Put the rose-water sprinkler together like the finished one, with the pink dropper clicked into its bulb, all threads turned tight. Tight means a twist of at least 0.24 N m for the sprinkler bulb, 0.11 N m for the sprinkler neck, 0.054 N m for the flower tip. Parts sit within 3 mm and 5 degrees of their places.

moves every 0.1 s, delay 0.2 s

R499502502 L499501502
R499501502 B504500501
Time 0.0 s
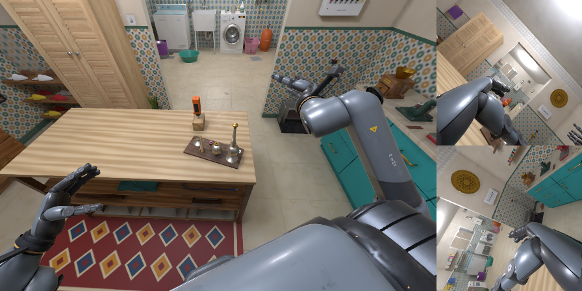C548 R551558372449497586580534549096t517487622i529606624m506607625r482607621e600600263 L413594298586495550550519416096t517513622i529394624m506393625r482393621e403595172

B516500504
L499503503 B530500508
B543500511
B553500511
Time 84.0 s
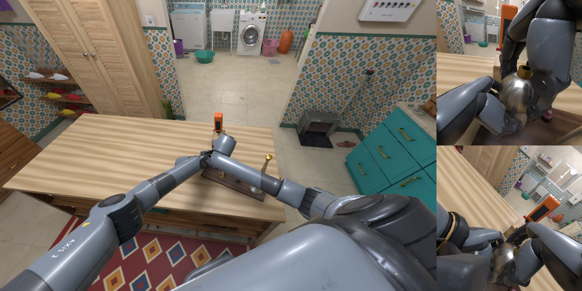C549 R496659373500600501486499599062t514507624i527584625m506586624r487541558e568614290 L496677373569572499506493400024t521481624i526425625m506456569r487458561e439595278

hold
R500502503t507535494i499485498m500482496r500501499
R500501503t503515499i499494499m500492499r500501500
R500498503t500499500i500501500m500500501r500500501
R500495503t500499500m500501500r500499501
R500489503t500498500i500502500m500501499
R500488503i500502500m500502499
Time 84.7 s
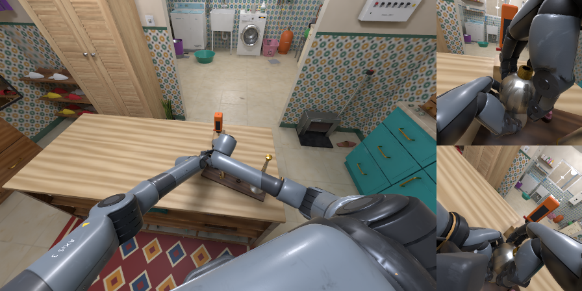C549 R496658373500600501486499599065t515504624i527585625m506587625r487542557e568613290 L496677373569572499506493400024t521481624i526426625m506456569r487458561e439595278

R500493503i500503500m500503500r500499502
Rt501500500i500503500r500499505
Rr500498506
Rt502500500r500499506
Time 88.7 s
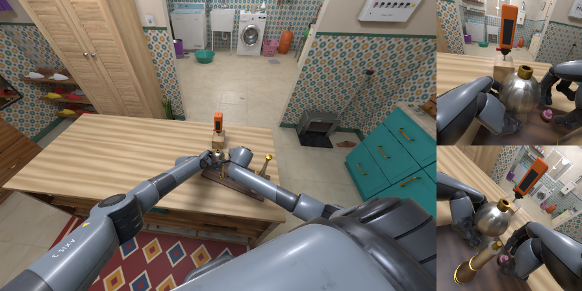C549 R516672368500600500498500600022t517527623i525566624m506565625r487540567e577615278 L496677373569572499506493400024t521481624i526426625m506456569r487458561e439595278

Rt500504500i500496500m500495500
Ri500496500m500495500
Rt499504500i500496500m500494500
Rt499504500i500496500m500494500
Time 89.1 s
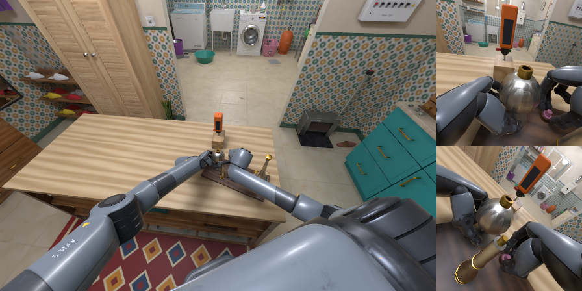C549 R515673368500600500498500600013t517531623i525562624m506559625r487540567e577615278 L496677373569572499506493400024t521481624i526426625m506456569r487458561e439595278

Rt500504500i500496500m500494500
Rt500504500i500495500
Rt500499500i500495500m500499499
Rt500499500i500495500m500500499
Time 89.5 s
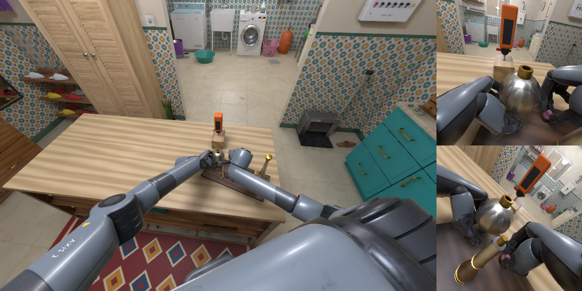C549 R516673368500600500498500600004t517534624i524557625m506553626r487540567e577615278 L496677373569572499506493400024t521481624i526426625m506456569r487458561e439595278

Rt500504499i500499500m500497499r500500499
R500502503t501509498i500499499m500495499r500500497
R500493502t501510497m500495498
R500481502i500497499m500494498r500500497
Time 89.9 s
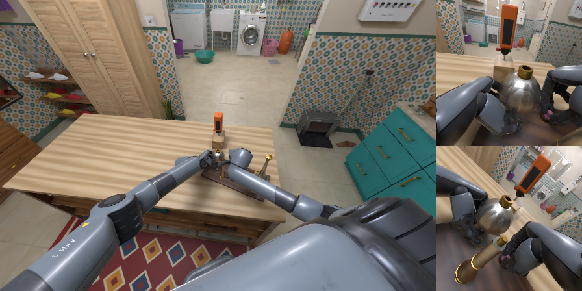C549 R516673368500600500498500600003t517535624i524555625m506553625r487540566e577615278 L496677373569572499506493400024t521481624i526426625m506456569r487458561e439595278

R500470498500498500500r500500497
R501462494500494500500t500507498i500495498r500500497e519489502
R501458491499486500500m500495497r500500497
R501456489499479500500t499508498i500495498m500495497r500500497
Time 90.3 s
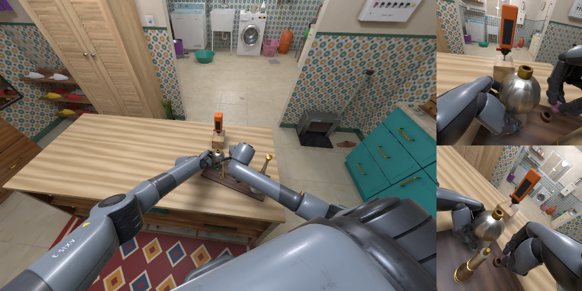C549 R516659366500600501494499600000t518537623i524555625m506552625r487540562e582613278 L496677373569572499506493400024t521481624i526426625m506456569r487458561e439595278

R500456489499476500500t500510497i500495498
R498458490499475500500r500501497
R493466496499472500500m500495497
R489476502499468500500t499510497
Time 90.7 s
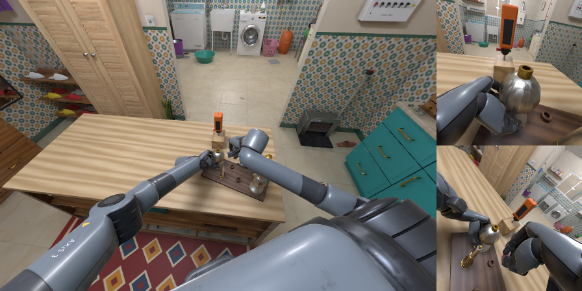C549 R515639360500600500460500592000t518537623i524555624m506551625r487541559e594602280 L496677373569572499506493400024t521481624i526426625m506456569r487458561e439595278

R486486508499466501500r500501499
R486496512499467501500 L497516499
R485502516499467501500
R483506518500466501500
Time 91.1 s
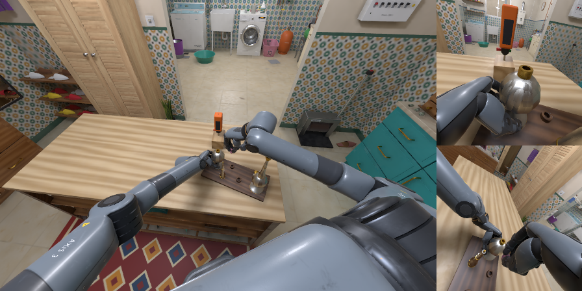C549 R510631360501600500422501562000t517537623i524555624m506552625r487542557e598592290 L496677373569572499506493400024t521481624i526426625m506456569r487458561e439595278

R482509520500466501500
R483511520499467501500
R484510517499467501500
R486510515500468501500
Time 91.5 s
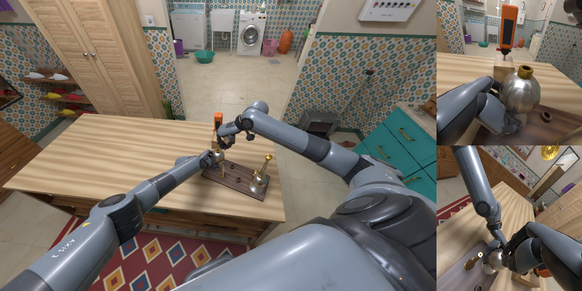C549 R503634367501600500401501515000t517537623i524555624m506552625r487542557e589589304 L496677373569572499506493400024t521481624i526426625m506456569r487458561e439595278

R486512515500477500500 L497515499
R487515515500487500500
R492517511500494500500
R498516506
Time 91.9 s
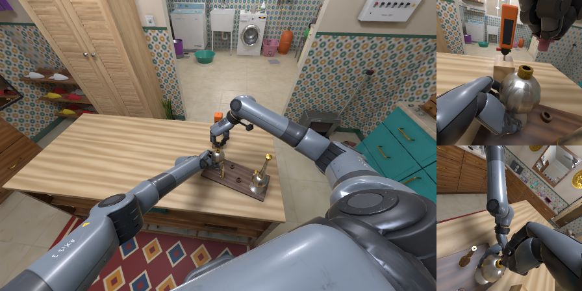C549 R497638372500600500402500480000t517537623i524555624m506552625r487542557e576589313 L496677373569572499506493400024t521482624i526426625m506456569r487458561e439595278

R500511503
hold
hold
R500503504
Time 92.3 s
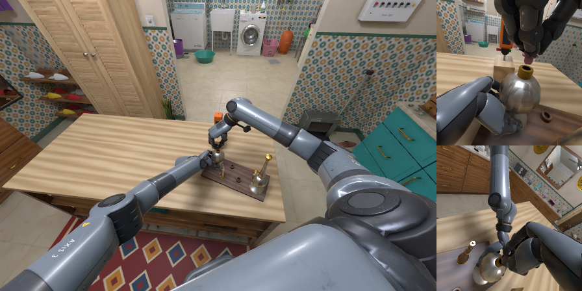C549 R497641373501600500402501478000t517537623i524555624m506552625r487542557e574590313 L496677373569572499506493400024t521482624i526426625m506456569r487458561e439595278

hold
R500504504
R500506503
R499508503
R499508503
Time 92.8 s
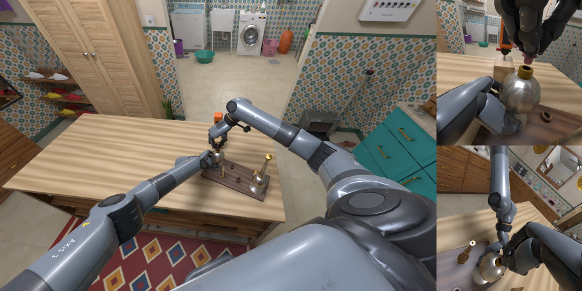C549 R497642373500600500402501478000t517537623i524555624m506552625r487542557e574590313 L496677373569572499506493400024t521482624i526426625m506456569r487458561e439595278

R500507503
R501507503
R500507504
R500507503
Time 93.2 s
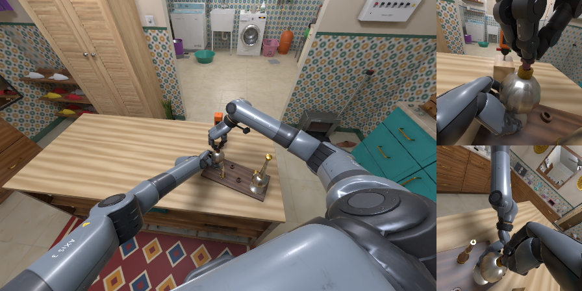C549 R497643373500600500402500478000t517537623i524555624m506552625r487542557e574591313 L496677373569572499506493400024t521482624i526426625m506456569r487458561e439595278

R500508503
R500503504
hold
Rt498509497i500494498m500495498r500501499
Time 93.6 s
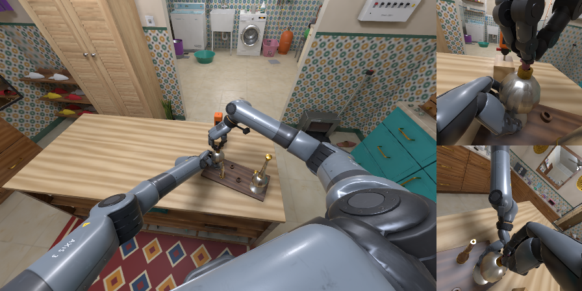C549 R497643373500600500402500478000t517537623i524555624m506552625r487542557e574591313 L496677373569572499506493400024t521481624i526426625m506456569r487458561e439595278

R500504503
hold
hold
hold
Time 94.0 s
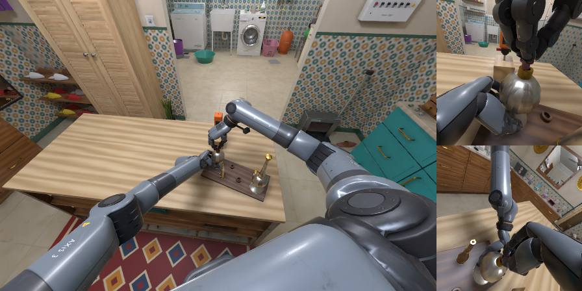C549 R497643373500600500402500478000t516537623i524555624m506552625r486543556e574591313 L496677373569572499506493400024t521481624i526426625m506456569r487458561e439595278

R500505503
hold
R500506503
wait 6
R501505503
R502504503
R502504503
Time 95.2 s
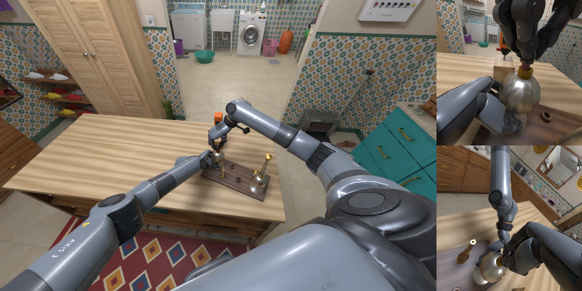C549 R497643373500600501402500478000t516537623i524555624m506552625r486543556e574591313 L496677373569572499506493400024t521481624i526426625m506456569r487458561e439595278

R501505503
R500506503
R500507503
R500507503
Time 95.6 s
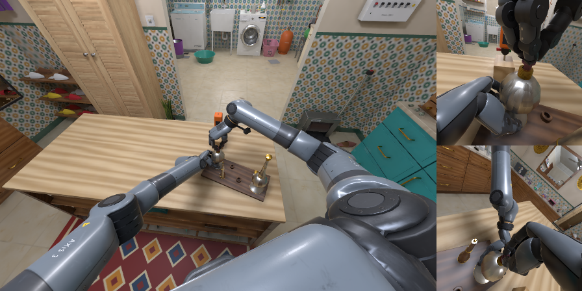C549 R497644373500600500402501479000t516537623i524555624m506552625r486543556e574591313 L496677373569572499506493400024t521482624i526426625m506456569r487458561e439595278

R500506503
R500506503
R500506503t500509497
R500507503
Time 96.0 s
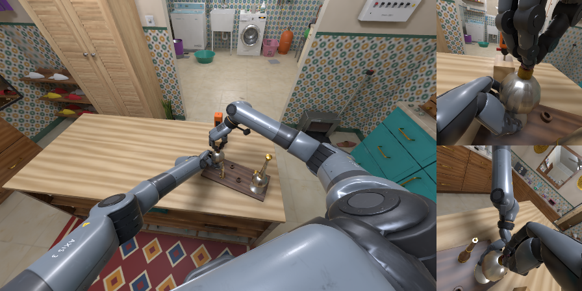C549 R497645373500600500402501479000t516537623i524554624m506552625r486543556e574591313 L496677373569572499506493400024t521482624i526426625m506456569r487458561e439595278

R500507503
R500507503
R500503503
hold
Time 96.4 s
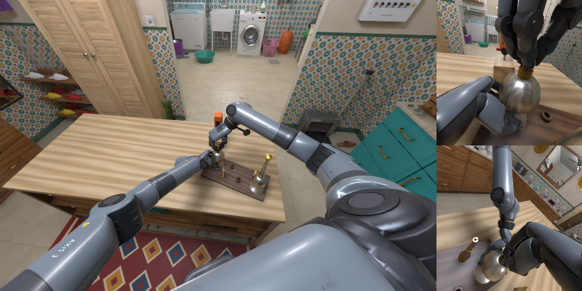C549 R497646373500600501402500478000t516537623i524554624m506552625r486543556e574592313 L496677373569572499506493400024t521481624i526426625m506456569r487458561e439595278

hold
hold
hold
hold
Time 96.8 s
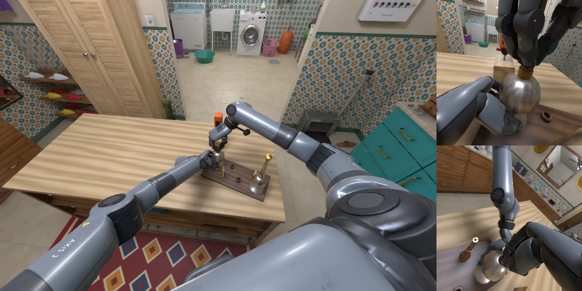C549 R497645373500600500402501478000t516537623i524554624m506552625r486543556e574591313 L496677373569572499506493400024t521482624i526426625m506456569r487458561e439595278

R500505503
R500508503
R500511503
R500512503
R501513503
R501513503
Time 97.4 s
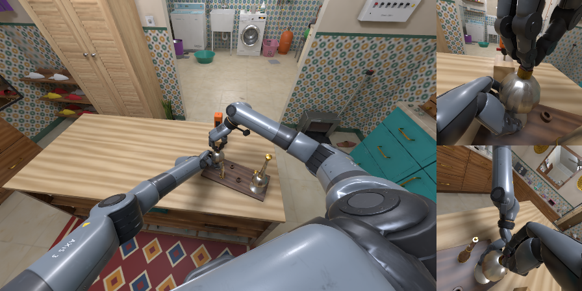C549 R497646373500600501402500478000t516536623i524554624m506551624r486543556e573592313 L496677373569573499506493400024t521481624i526425625m506456569r487458561e439595279

R501514503 L497516500
hold
R501514503t502511497i500497499m500495498
L497517500
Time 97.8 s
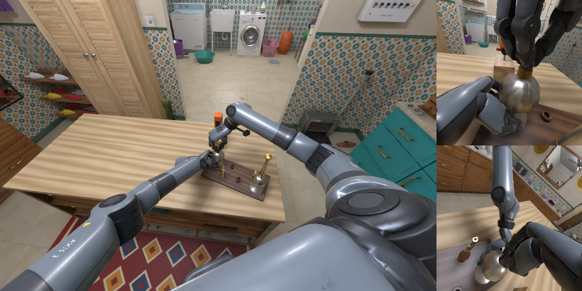C549 R497646374500600501402500478000t516536623i524553624m506551624r486543556e573592313 L496677373569573499506493400024t521481624i526425625m506456569r487458561e439595279

hold
R501514503
hold
R501513503
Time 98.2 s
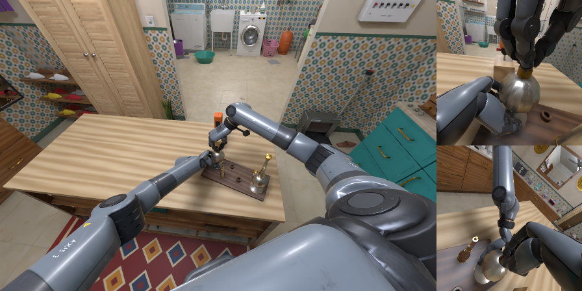C549 R497646374500600501402500478000t517535623i524553624m506550623r486543556e573592313 L496677373569572499506494400024t521481624i526425625m506456569r487458561e440595279

R501510503
R501508503
R501506503
R501505503
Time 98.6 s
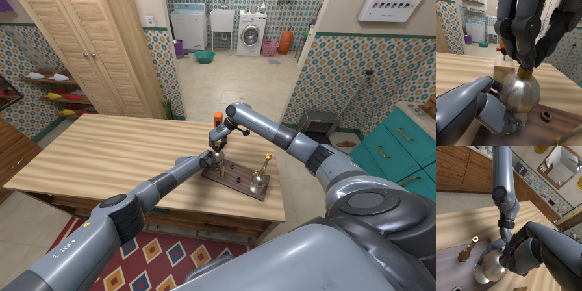C549 R497646373500600501402500478000t517536623i524554624m506550624r486543556e573592313 L496677373569572499506493400024t521481624i526425625m506456569r487458561e440595279

L497516499
R500505503 L497515499
hold
hold
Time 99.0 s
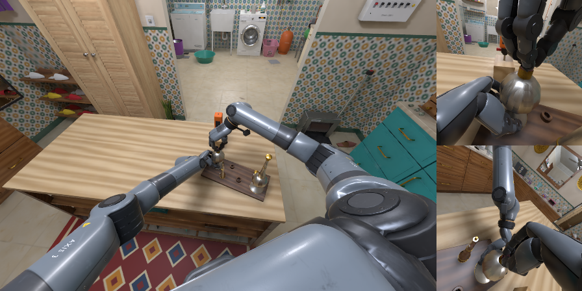C549 R497646373500600501402500478000t517536623i524554624m506551624r486543556e573592313 L496677373569572499506493400024t521481624i526426624m506456569r487458561e439595278

hold
R500506503t500506498i500498499m500497499
R500507503t500501500i500499500m500499500
Rt500499500i500501500m500501500
R501506503t500499500i500502500m500502500
R501501503t500498500i500503500m500503500
R500494503t500497500i500503500m500504501
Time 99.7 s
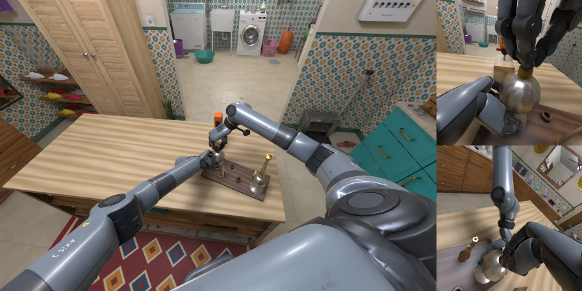C549 R497646373500600501402500478003t517534624i524555624m506551624r486543556e573592313 L496677373569572499506493400024t521481624i526426625m506456569r487458561e439595278

R500486503t500492500i501509500m500513500r500499503
R500483503t500488500i501513500m500519499r500499505
R500490503i501513500m500517500r500499505
Rt500494500m500509501r500499505
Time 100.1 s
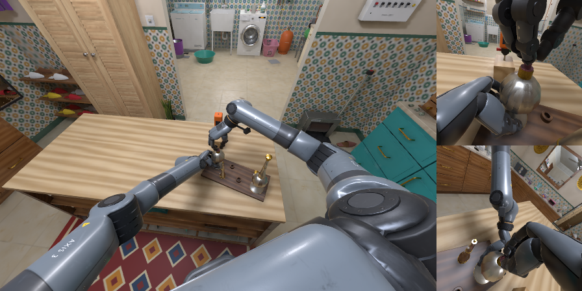C549 R497641373501600500402501479015t517529624i525561624m506560624r487542557e575590313 L496677373569572499506493400024t521482624i526426624m506456569r487458561e439595278

Rm500502501r500499505
Rr500499505
R500503503500502500500t500499500i500501501m500501500
R501499499499514500500t500495500i500505501m500505500
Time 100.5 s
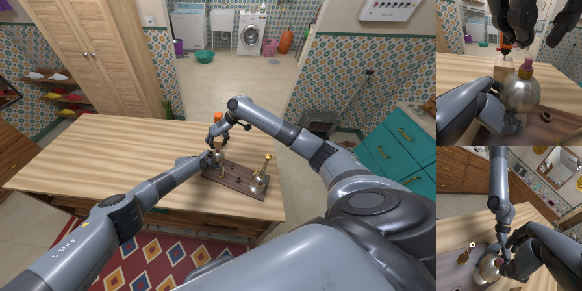C549 R497639373501600500402501479034t517521624i526572624m506573625r487541564e575590313 L496677373569572499506493400024t521482624i526426624m506456569r487458561e439595278

R503496494499527500500i500505500
R504494491500532500500
R504494490500533500500
R503496491499533500500
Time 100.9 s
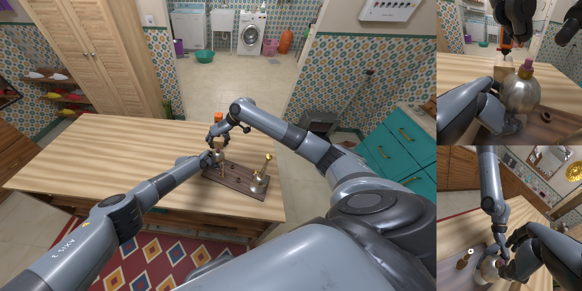C549 R498637370501600500400501506043t517517624i526576625m506577625r487541566e584590306 L496677373569572499506493400025t521482624i526426624m506456569r487458561e439595278

R502497491499533500500
R502499491499533500500
R503502491499533500500
R503505491500533500500
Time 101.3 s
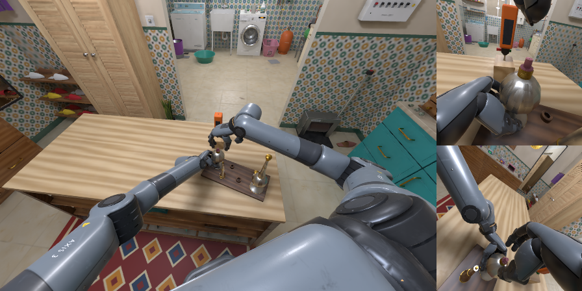C549 R499633364501600500415501553044t517517624i526577625m506577625r487541566e591594297 L496677373569572499506493400024t521482624i526426624m506456569r487458561e439595278

R503507491500533499500
R503509492499533499500
R503510492499533499500
R502511493499533499500
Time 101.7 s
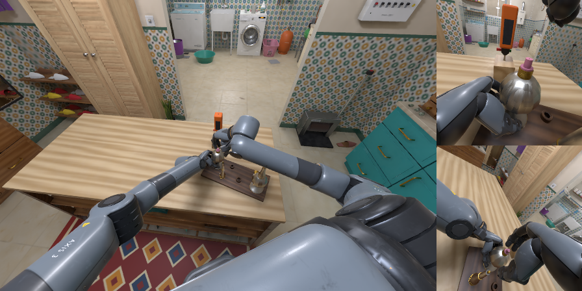C549 R500634359500600500452500588044t517517624i526577625m506577625r487541566e587603290 L496677373569572499506493400024t521482624i526426624m506456569r487458561e439595278

R501513495499530499500
R501519496499519499500
R501522498
R501517500
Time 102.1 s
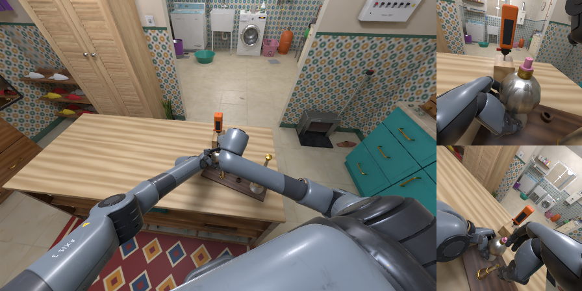C549 R501637355499600500496499600044t517517624i526577625m506577625r487541566e579611286 L496677373569572499506493400024t521482624i526426624m506456569r487458561e439595278

hold
hold
hold
R500514504t500507500i500495500m500495500
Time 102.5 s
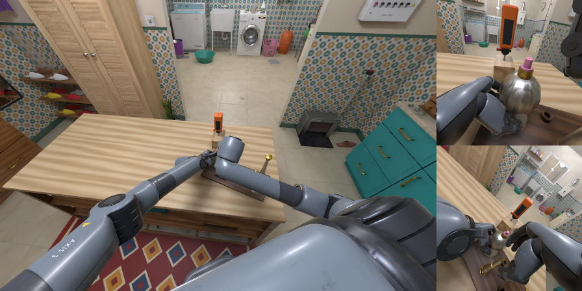C549 R502641354500600500498500600044t517517624i526577625m506577625r487541566e579611284 L496677373569572499506493400024t521482624i526426624m506456569r487458561e439595278

R501525504
R501530503i500495500m500495500
R500530503t500505500i500495500m500494500
R500530503t500504500i500495500m500495500
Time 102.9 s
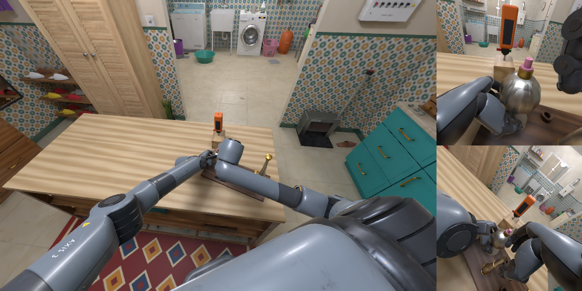C549 R502648354500600500498500600035t517522624i526573625m506573625r487541566e579612282 L496677373569572499506493400024t521482624i526426624m506456569r487458561e439595278

R500528503t500504500i500495500m500494500
R500522503t500504500i500495500m500494500
R500516502t500504500i500495500m500494500
R500510502t500505500i500495500m500494500
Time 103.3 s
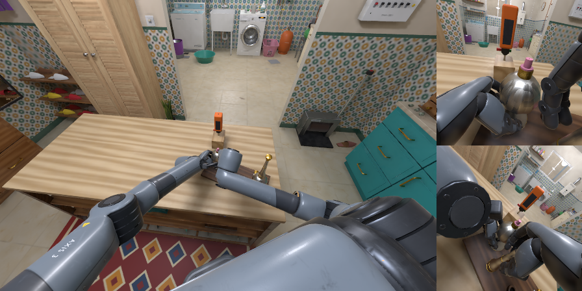C549 R502659354500600500498500600024t517527624i525567625m506567625r487541566e578614280 L496677373569572499506493400024t521482624i526426624m506456569r487458561e439595278

Rt500505500i500495500m500494500
Rt500505500i500495500m500494500
Rt500505500i500495500m500494500
Rt500500499i500495500m500499500
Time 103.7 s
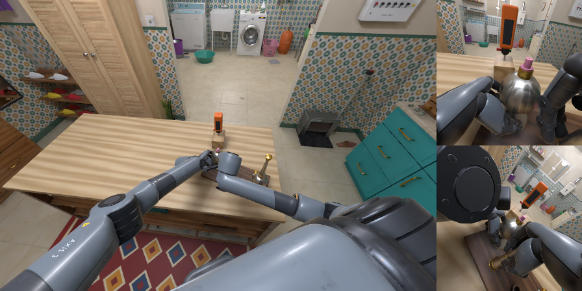C549 R502661354500600500498500600012t517532624i525561625m506559625r487541566e578614280 L496677373569572499506493400024t521482624i526426624m506456569r487458561e439595278

Rt500505498i500499499m500497498
Rt501510497i500498498m500496497r500500498
Rt501513496i500497498m500494497r500500497
R500501503t501514496i500495498
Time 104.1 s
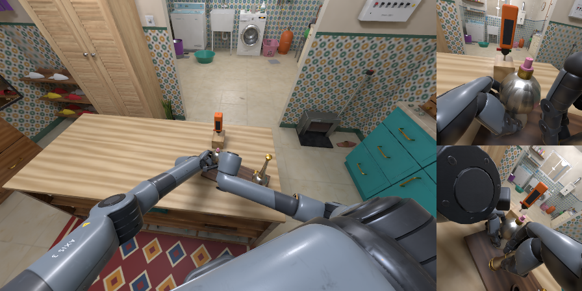C549 R502661354500600500498500600010t517532624i525559625m506558625r487541566e578614280 L496677373569572499506493400024t521482624i526426624m506456569r487458561e439595278

R500492503t501515495i499493498m500492496r500500497
R500480504t501515495r500500497e503495507
R500468504t501515495m500491496e504494510
R501462504499498500500i499493498r500500497e505493511
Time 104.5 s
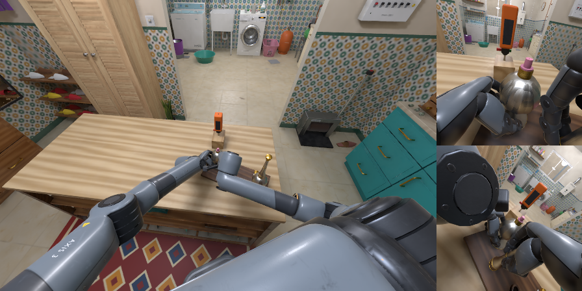C549 R502658354500600500498500600008t517534623i525559624m506558625r487541563e579613281 L496677373569572499506493400024t521482624i526426624m506456569r487458561e439595278

R501470504499486500500t501516495i499492498
R501482505500473500500r500501497
R501487505500467500500
R501487505500466500500r500501498
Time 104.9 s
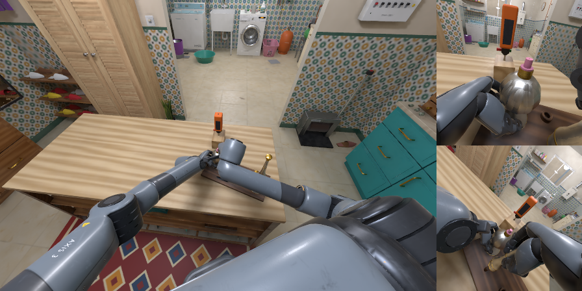C549 R502643354500600500483500599007t517534623i525559625m506558625r487541559e585608284 L496677373569572499506493400024t521482624i526426624m506456569r487458561e439595278

R501487505499466501500
R500487505499466501500
R500485505500465501500
R501485505500466501500
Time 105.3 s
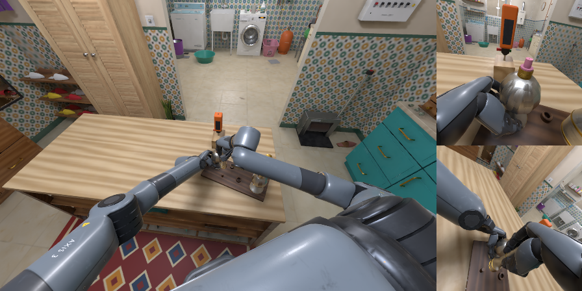C549 R503635354501600500432501573007t517535623i525559625m506558625r487542557e595595290 L496677373569572499506493400025t521482624i526426624m506456569r487458561e439595278

R501487506499467500500
R500488508499466500500
R499490509499466501500
R499490509499466501500
